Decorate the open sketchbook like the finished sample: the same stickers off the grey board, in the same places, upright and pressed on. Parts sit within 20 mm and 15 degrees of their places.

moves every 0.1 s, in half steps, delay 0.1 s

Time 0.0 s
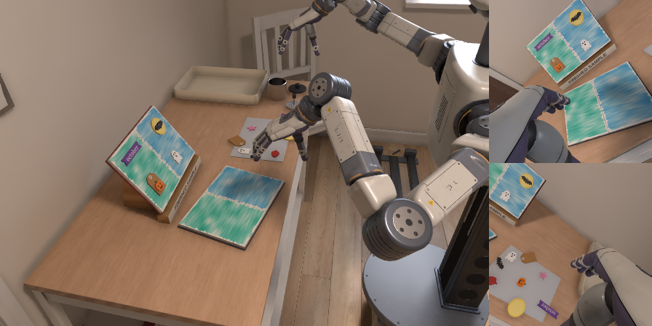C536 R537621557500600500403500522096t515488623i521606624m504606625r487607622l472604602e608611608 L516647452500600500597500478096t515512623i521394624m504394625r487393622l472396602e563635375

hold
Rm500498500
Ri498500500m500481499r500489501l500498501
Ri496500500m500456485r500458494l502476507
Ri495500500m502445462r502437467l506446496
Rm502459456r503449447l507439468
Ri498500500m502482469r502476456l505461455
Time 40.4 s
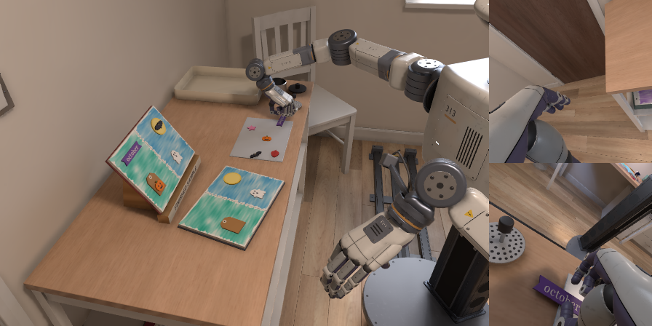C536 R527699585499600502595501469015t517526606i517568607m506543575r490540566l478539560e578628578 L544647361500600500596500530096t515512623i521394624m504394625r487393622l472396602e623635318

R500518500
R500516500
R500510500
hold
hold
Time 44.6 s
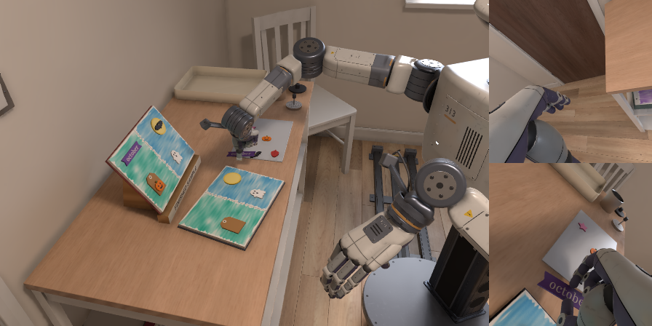C536 R486690509500600501509499600009t518529607i518562608m506545563r490542556l478542551e542619537 L544647361500600500596500530096t515512623i521394624m504394625r487393622l472396602e623636318

R447500399500430500500
R447500399498430501500
R445500398498430501500
R445500398498430501500
R446502400498430501500
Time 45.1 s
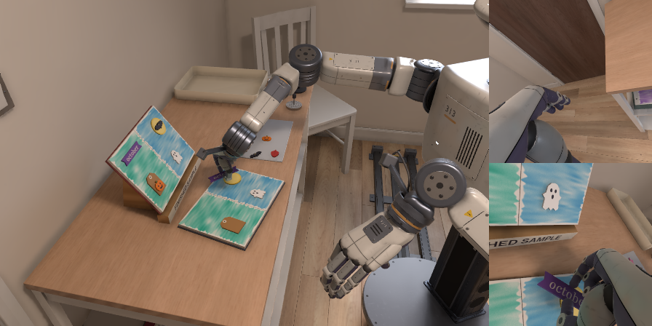C536 R473690483500600501449500586009t518529607i518562608m506545563r490542556l478542551e537619522 L544647361500600500596500530096t515512623i521394624m504394625r487393622l472396602e623636318

R450510409498436501500
R456520422498444501500
R466530441498458501500
R476534458498470501500
R487534477498484501500
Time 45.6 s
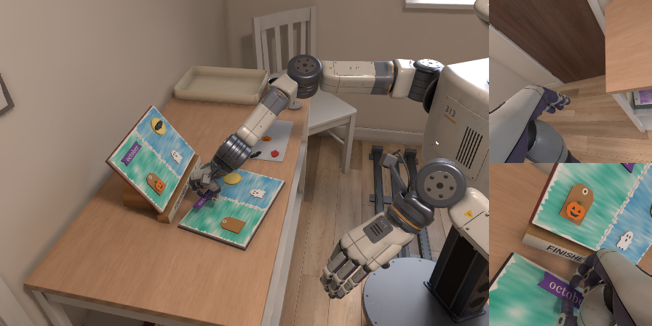C536 R461694461501600501413500550009t518529607i518562608m506545563r490542556l478542551e535622510 L544647361500600500596500530096t515512623i521394624m504394625r487393622l472396602e623636318

R491530489498492501500t498504498r500501500
R496524498
R500518500
R500512500
R500508500
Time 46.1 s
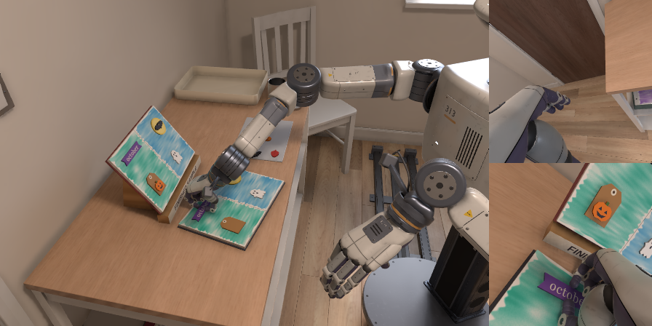C536 R459700458500600500409500542009t516530607i518562608m506545563r490543556l478542551e535626507 L544647361500600500596500530096t515512623i521394624m504394625r487393622l472396602e623636318

hold
hold
Rt500502498i501495497
R501500502t500501499i500498499
R501492502t500499500i500501500
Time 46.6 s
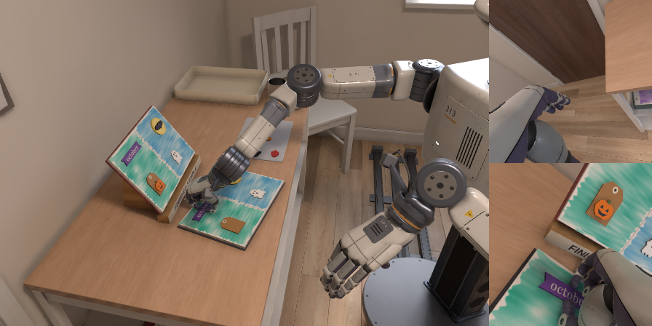C536 R459701458500600500409500543009t516530607i518562609m506545563r490543556l478542551e535627507 L544647361500600500596500530096t515512623i521394624m504394625r487393622l472396602e623636318

R502484499t500496501i500503500
R512486493
R523494487t500499500i499503500m500499504r500498502l500499501
R519504489t501501499m500499506r500499504l500499503
R509508492i500501499m500500506l500499503
